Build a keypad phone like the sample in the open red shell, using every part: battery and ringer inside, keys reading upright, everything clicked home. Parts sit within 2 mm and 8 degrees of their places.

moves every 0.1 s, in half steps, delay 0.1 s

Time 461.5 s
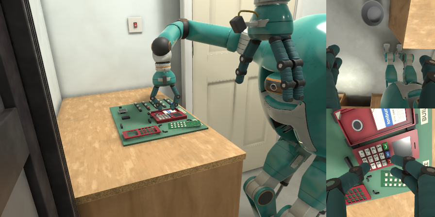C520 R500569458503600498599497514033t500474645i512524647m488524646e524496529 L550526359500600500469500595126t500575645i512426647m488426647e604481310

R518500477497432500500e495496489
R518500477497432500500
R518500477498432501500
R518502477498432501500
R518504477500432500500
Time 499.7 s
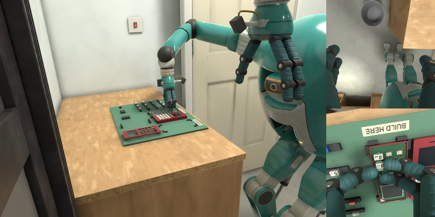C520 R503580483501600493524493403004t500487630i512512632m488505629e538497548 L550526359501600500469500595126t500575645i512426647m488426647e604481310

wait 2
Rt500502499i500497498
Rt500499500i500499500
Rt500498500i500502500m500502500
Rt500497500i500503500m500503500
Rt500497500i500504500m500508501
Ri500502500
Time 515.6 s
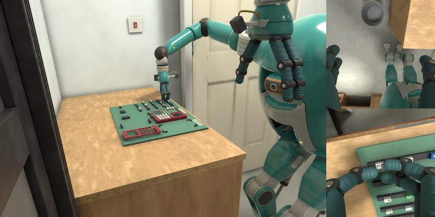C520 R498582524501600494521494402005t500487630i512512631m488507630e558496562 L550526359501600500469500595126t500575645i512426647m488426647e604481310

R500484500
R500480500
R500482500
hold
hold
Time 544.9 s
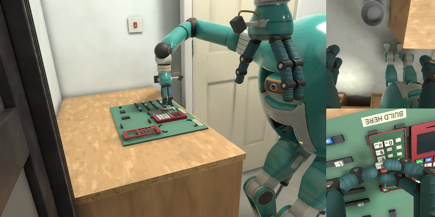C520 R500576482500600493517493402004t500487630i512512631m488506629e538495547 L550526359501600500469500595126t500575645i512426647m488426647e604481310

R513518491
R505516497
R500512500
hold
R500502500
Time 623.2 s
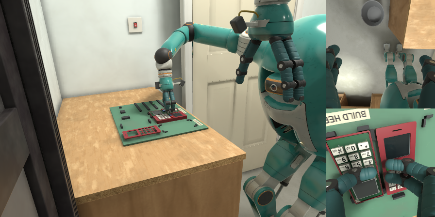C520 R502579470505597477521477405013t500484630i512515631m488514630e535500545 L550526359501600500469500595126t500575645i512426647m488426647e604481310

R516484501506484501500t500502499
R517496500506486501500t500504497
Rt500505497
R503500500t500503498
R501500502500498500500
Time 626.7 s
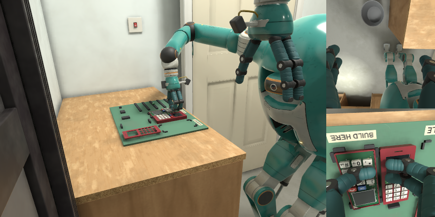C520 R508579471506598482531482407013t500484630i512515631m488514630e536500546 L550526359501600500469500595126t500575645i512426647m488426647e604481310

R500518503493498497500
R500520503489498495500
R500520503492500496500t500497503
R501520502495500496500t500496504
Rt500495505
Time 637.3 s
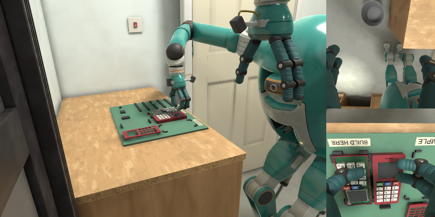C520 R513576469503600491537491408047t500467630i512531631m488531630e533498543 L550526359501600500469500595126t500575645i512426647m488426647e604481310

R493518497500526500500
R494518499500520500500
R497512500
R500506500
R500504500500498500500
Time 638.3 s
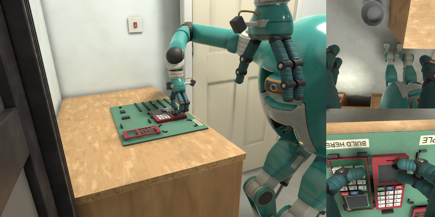C520 R513579469503600492534491406046t500468629i512531631m488531630e532500542 L550526359501600500469500595126t500575645i512426647m488426647e604481310

hold
R500506500
R500510500
R501510502
hold
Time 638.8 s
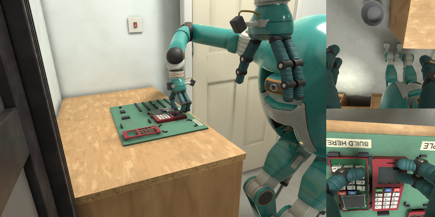C520 R513580469503600492542491410046t500468629i512531631m488531630e532500542 L550526359500600500469500595126t500575645i512426647m488426647e604481310

Rt500498502
hold
hold
R501512502t500497503
R501516502
R501518502
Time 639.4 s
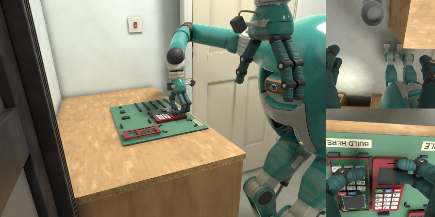C520 R513580469503600492542492410045t500469628i512531631m488531630e532500542 L550526359500600500469500595126t500575645i512426647m488426647e604481310

R501518502t500496504
R501518502
R501518502
Rt500495505e500498500
Rt500495506
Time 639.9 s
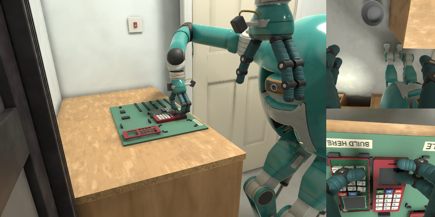C520 R513581470502600493542493409045t500469627i512531631m488531630e532501542 L550526359500600500469500595126t500575645i512426647m488426647e604481310

hold
R501516502t500494506
R501502502t500494507
R500486500
R496476501
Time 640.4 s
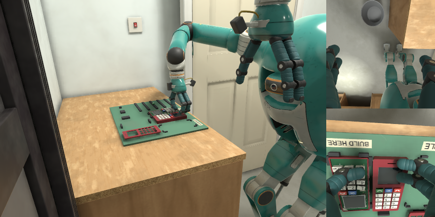C520 R513580469503600493542493410047t500467631i512531631m488531630e532499542 L550526359501600500469500595126t500575645i512426647m488426647e604481310

R491472497t500497501
R488482494t500502497
R487494492t500504496
R491500494t500504496
hold
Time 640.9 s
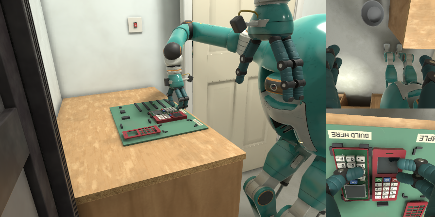C520 R511575468504600492542491410048t500466631i512531631m488531630e532498542 L550526359500600500469500595126t500575645i512426647m488426647e604481310

hold
hold
R500508500
R500516500
R500516500
R501512502
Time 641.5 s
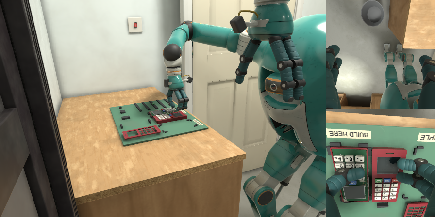C520 R511577468504600492542491410046t500468629i512531631m488531630e531499541 L550526359500600500469500595126t500575645i512426647m488426647e604481310

R501512502
R500512500
R498512501
R498514501
R500518500t500499501
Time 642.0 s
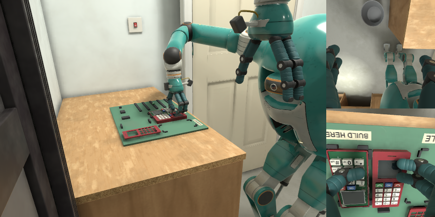C520 R510580468504600492542491410046t500468629i512531631m488531630e531500541 L550526359500600500469500595126t500575645i512426647m488426647e604481310

R501520502
R501520502t500497504
hold
Rt500496506
hold
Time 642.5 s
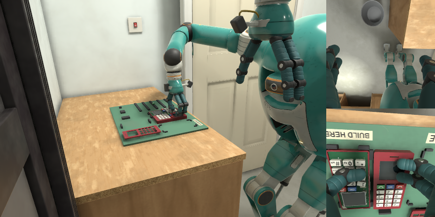C520 R510581469503600493541493409044t500470626i512531631m488531630e531501541 L550526359500600500469500595126t500575645i512426647m488426647e604481310

R502514499t500495507
R502500499
R500486500t500494507
R497478500496498498500
R493472497497496500500
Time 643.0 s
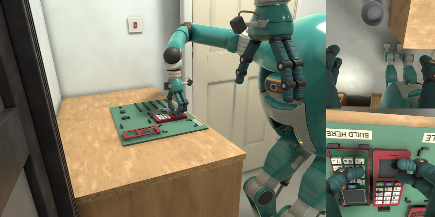C520 R510579468503600493542492409047t500467632i512531631m488531630e531500541 L550526359501600500469500595126t500575645i512426647m488426647e604481310

R489480495499494498500t500501497
R488492494499492498500t500503496
R492500496
hold
hold
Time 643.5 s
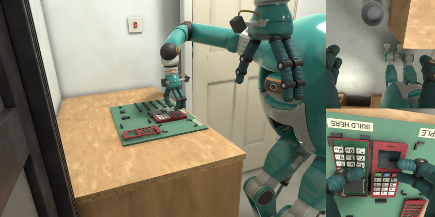C520 R508575467505600492546490412047t500467630i512531631m488531630e531499540 L550526359500600500469500595126t500575645i512426647m488426647e604481310

R497502500500516500500
R492506499500534500500e499492496
R489508498501538502500
R489506498501538502500
R489506498500540500500
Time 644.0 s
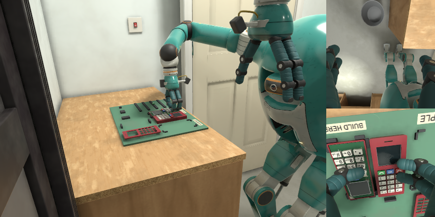C520 R506576467502600491524491403047t500467630i512531631m488531630e530498540 L550526359501600500469500595126t500575645i512426647m488426647e604481310

R489508498500540500500
R489508498500538500500
R492508499500536500500
R494510499500522500500
R498510501
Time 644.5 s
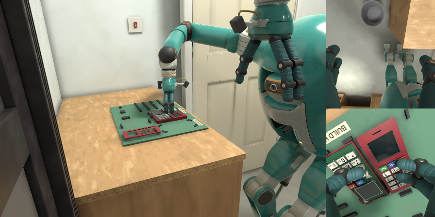C520 R503578466500600491491491401047t500467630i512531631m488531630e530499539 L550526359500600500469500595126t500575645i512426647m488426647e604481310

R500506500
R502504499500498500500
R504502499500486500500
R507502500500472500500
R510502500498466501500
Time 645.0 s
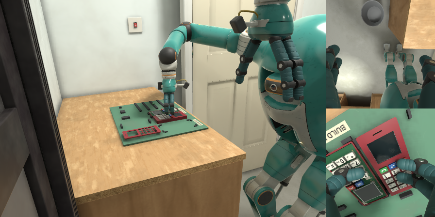C520 R504579466500600491495491401047t500467629i512531631m488531630e529500539 L550526359501600500469500595126t500575645i512426647m488426647e604481310

R510502500497466500500
R511502502499466498500
R509502503500466500500
R509502503500466500500
R508502504500466500500
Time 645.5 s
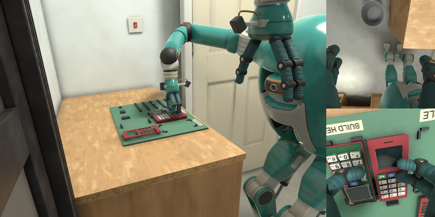C520 R506579467502600491527491404046t500468629i512531631m488531630e530500540 L550526359501600500469500595126t500575645i512426647m488426647e604481310

R508502504500466500500
R508502504499466498500e502492499
R508502504499466498500e500492497
R508502504500468500500e501500502
R508502504500468500500t500499501
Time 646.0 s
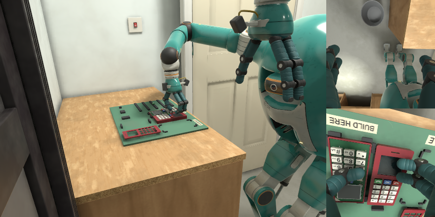C520 R509579468505600492556491418046t500468629i512531631m488531630e530500540 L550526359500600500469500595126t500575645i512426647m488426647e604481310

R506502505500470500500
R505502504500480500500t500499502
R501502502
R500496500
R500490500499504498500
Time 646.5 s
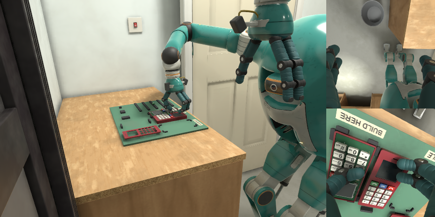C520 R510579469506600494570491430047t500467630i512531631m488531630e530500540 L550526359500600500469500595126t500575645i512426647m488426647e604481310

R496488498499518498500
R491486494500532500500t500501499
R490486492500538500500
R491488494500536500500
R495492496500522500500t500500499
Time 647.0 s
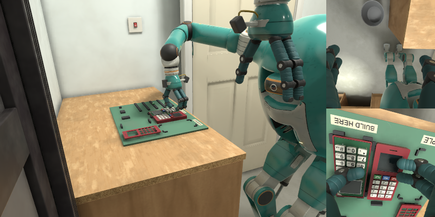C520 R508576468505600492552490415047t500467630i512531631m488531630e531499540 L550526359501600500469500595126t500575645i512426647m488426647e604481310

R499498498500508500500
R500500500
hold
R500502500
R500508500
R500514500
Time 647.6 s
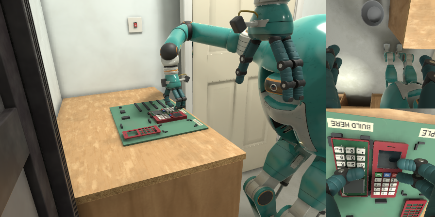C520 R508575467504600492546491412047t500467629i512531631m488531630e531499540 L550526359501600500469500595126t500575645i512426647m488426647e604481310

R500516500
R500514500
R500512500
R500510500
R500512500
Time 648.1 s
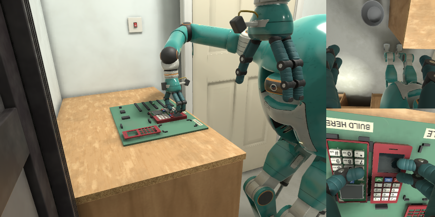C520 R508579467505600492546490412047t500467629i512531631m488531630e530500540 L550526359501600500469500595126t500575645i512426647m488426647e604481310

R501514502
R500518503
R500520503t500499502
R501520502t500498504
hold
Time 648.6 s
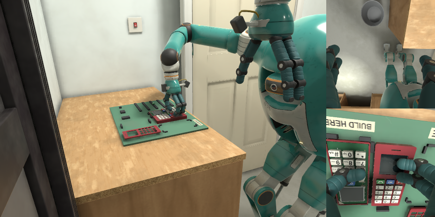C520 R508581468503600492546492412044t500470626i512531631m488531630e530501540 L550526359500600500469500595126t500575645i512426647m488426647e604481310

Rt500496506
hold
R502514499t500495506
R502502499t500495507
R500488500t500494507
R498478501498496497500
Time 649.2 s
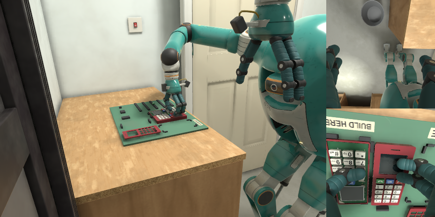C520 R508580468503600493546492412045t500469629i512531631m488531630e530501539 L550526359501600500469500595126t500575645i512426647m488426647e604481310

R497472500497490500500e506484501
R492480496497484500500t500501498
R489492495499482498500t500503496
R492498496
hold
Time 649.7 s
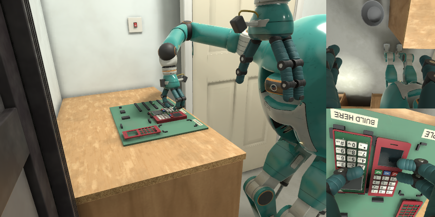C520 R506575467505600492555490417048t500466632i512531631m488531630e530499539 L550526359500600500469500595126t500575645i512426647m488426647e604481310

hold
R494504499501520502500
R489506498501538502500
R488508496500546500500
R488508496500548500500
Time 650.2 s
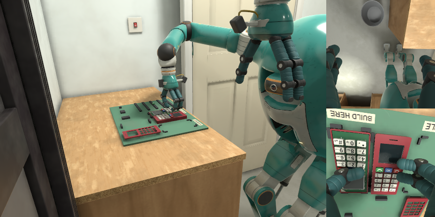C520 R505576467504600492547491412047t500467630i512531631m488531630e529499539 L550526359500600500469500595126t500575645i512426647m488426647e604481310

R488508496500546500500
R488506496500546500500
R488506496500546500500
R489508498500544500500e498498497
R492510499500528500500e498496497
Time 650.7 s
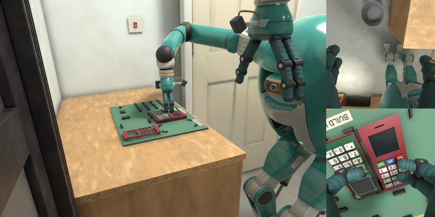C520 R502577466501600491504491401047t500467630i512531631m488531630e528500538 L550526359501600500469500595126t500575645i512426647m488426647e604481310

R497510500
hold
R502504499500496500500
R504502499500484500500
R507502500500472500500
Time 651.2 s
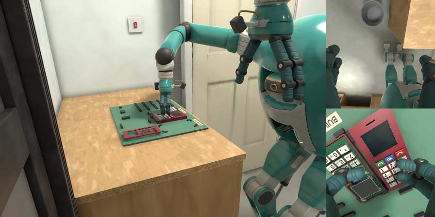C520 R500579465499600491489491401047t500467629i512531631m488531630e528500537 L550526359501600500469500595126t500575645i512426647m488426647e604481310

R510502500498468501500
R510502500498466501500
R509502503500466500500
R509502503500466500500
R509502503499466498500
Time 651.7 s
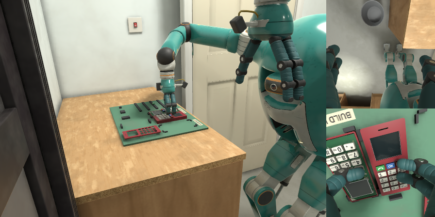C520 R502579465501600491515491402047t500467629i512531631m488531630e528500538 L550526359501600500469500595126t500575645i512426647m488426647e604481310

R509502503499466498500
R509502503500466500500
R509502503500466500500
R508502504500466500500
R509502506499468498500e503494500
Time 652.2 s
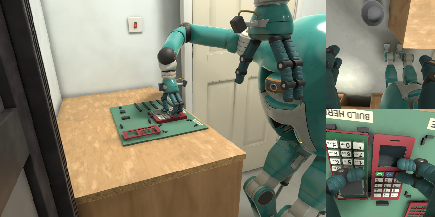C520 R505579466504600492545491411047t500467629i512531631m488531630e529501538 L550526359500600500469500595126t500575645i512426647m488426647e604481310

R507502507499468498500
R506502505500468500500t500499501
R504502502500480500500t500499502
R501500502
R500496500
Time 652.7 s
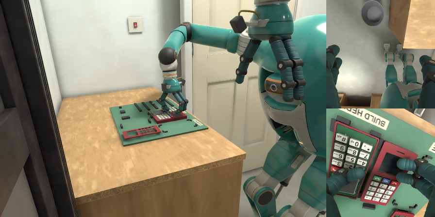C520 R507579468506600493570491429047t500467629i512531631m488531630e529500539 L550526359500600500469500595126t500575645i512426647m488426647e604481310

R500490500499504498500
R495482496500520500500
R493478493500534500500t500500499
R494484495500526500500t500501499
hold
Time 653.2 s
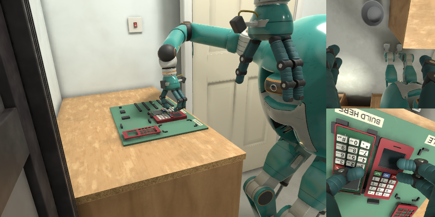C520 R506576467505600492560491421047t500467631i512531631m488531630e530499539 L550526359501600500469500595126t500575645i512426647m488426647e604481310

hold
hold
R500508500
R502516499
R500516500
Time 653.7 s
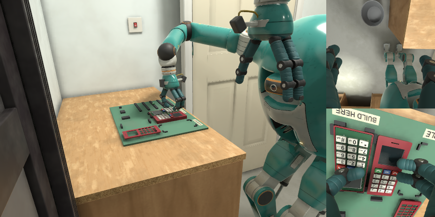C520 R506576467505600492556491418047t500467630i512531631m488531630e530499539 L550526359501600500469500595126t500575645i512426647m488426647e604481310

R500512500
R500512500
R500512500
R500512500
R500514500
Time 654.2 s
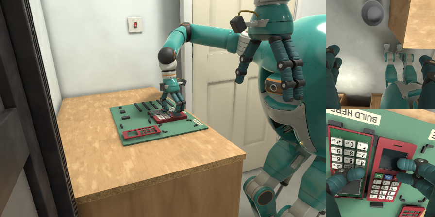C520 R506579467505600492557491418047t500467630i512531631m488531630e529501538 L550526359501600500469500595126t500575645i512426647m488426647e604481310

R501518502
R500522503
Rt500497502
R501518502t500496504
hold
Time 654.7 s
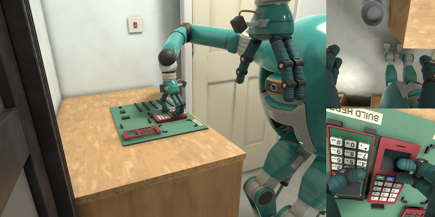C520 R505581467504600493557492418044t500470626i512531631m488531630e529501538 L550526359500600500469500595126t500575645i512426647m488426647e604481310

Rt500495506
R501512502t500501505i500496500m500496500
R501494502t500510504i500488500m500488500
R499476506498502497500t500510503i500488500
R485468528499510498500t500510501i500488500m500488500
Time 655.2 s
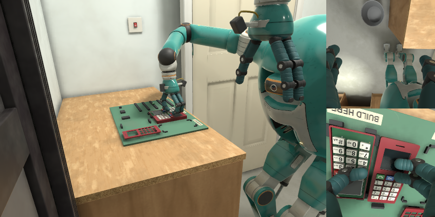C520 R505579467504600493556492418033t500475630i512525631m488525631e529501538 L550526359501600500469500595126t500575645i512426647m488426647e604481310

R471468552500520500500t500507500i500495500m500495500
R460478572500524500500t500505500i500495500m500495500e534486535
R456490580500524500500t500495499i500498499m500499500e533490533
R452496582503524500500t500497498i500495498m500496499e529494528
R454500581503524500500t500499500i500499500m500500501
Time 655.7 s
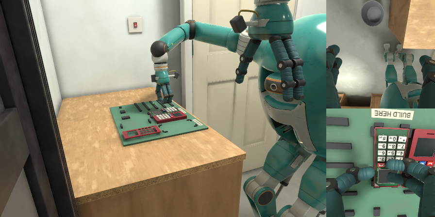C520 R496573484503600492539492408018t500481630i512516631m488517630e536498546 L550526359500600500469500595126t500575645i512426647m488426647e604480310

R456502577501522502500t500503500i500499500m500499500
R459504570501520502500t500504501i500500501m500499501
R468510559503516500500t500502500i500499500m500498500
R474510547503510500500t500503499i500497499m500497499
R480510534500506500500t500501500i500499500m500499500
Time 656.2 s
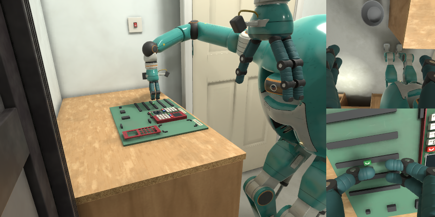C520 R485575503501600494522493403014t500483629i512514630m488514631e541498551 L550526359500600500469500595126t500575645i512426647m488426647e604481310

R486508522500502500500t500501500i500501500
R495506511m500501500
hold
R500500500
hold
R500502500
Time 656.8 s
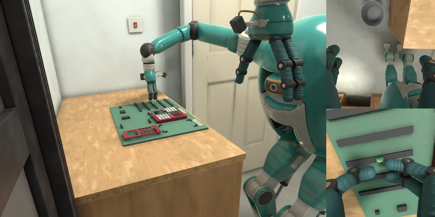C520 R482576508501600494520494402013t500484629i512515630m488514630e542499552 L550526359501600500469500595126t500575645i512426647m488426647e604481310

R500512500
R500522500
R500522500500502500500
R500518500
R500512500
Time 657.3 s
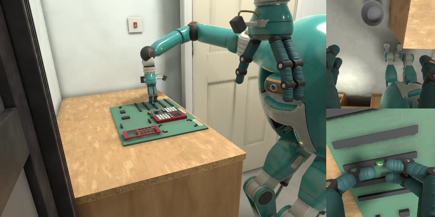C520 R482580508501600494520494402013t500484629i512515630m488514630e541500551 L550526359501600500469500595126t500575645i512426647m488426647e604481310

R500508500
hold
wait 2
Rt500505500i500495500m500495500
hold
Rt500505500m500495500
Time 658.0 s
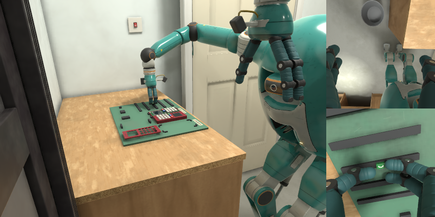C520 R482582508501600494520494402012t500485629i512514630m488514630e541500551 L550526359501600500469500595126t500575645i512426647m488426647e604481310

Rt500499500i500499500m500495500
Ri500500499m500495500
Rm500495500
Rt500502499i500498499m500500499
Rt500504498i500496499m500500499
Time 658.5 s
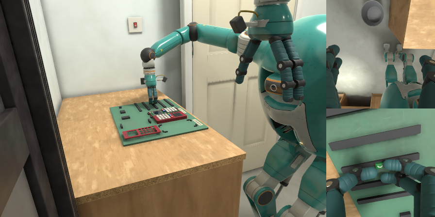C520 R482582508501600494520494402005t500486630i512512630m488506631e541500551 L550526359501600500469500595126t500575645i512426647m488426647e604481310

Rt500505500i500495500m500499500
Rt500502499i500499499m500498500
Rt500503498i500497498m500497499
hold
R500498500t500503498i500495497m500498499
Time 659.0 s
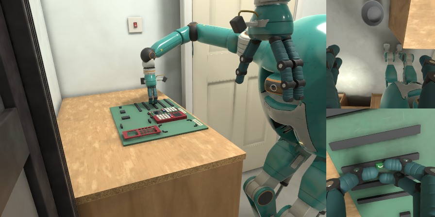C520 R482582508501600494520494402003t500488630i512513631m488504630e541500551 L550526359501600500469500595126t500575645i512426647m488426647e604481310

R500490500i500495498
R500482500
R500478500
R500484500
R500494500
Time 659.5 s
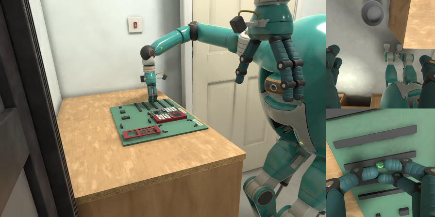C520 R482578508501600494520494402002t500488630i512513631m488503629e541500552 L550526359501600500469500595126t500575645i512426647m488426647e604481310

hold
hold
R506494484
R514488464
R521486446
